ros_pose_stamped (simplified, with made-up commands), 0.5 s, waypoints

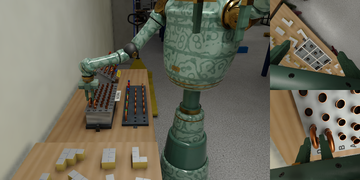R 501 -341 147, 2 -1 -100, -84 54 -2, 21. L 415 413 636, 0 0 -100, -1 100 0, 110. Base. Camera 848 739 727, -47 -77 -43, -85 53 -2
right_pose: {position: {x: 0.5015, y: -0.3413, z: 0.1473}, orientation: {x: -0.478, y: 0.879, z: -0.007, w: 0.007}}
right_gripper: {position: 0.0206}
left_pose: {position: {x: 0.4145, y: 0.4132, z: 0.6363}, orientation: {x: -0.005, y: 1.000, z: 0.001, w: 0.002}}
left_gripper: {position: 0.1100}
base: {forward: 0.0000, left: 0.0000, turn_left: 0.000}

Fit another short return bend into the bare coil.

right_pose: {position: {x: 0.4793, y: -0.3334, z: 0.1781}, orientation: {x: -0.478, y: 0.879, z: -0.006, w: 0.006}}
left_pose: {position: {x: 0.4141, y: 0.4136, z: 0.6362}, orientation: {x: -0.005, y: 1.000, z: 0.001, w: 0.002}}
base: {forward: -0.0001, left: 0.0000, turn_left: 0.000}
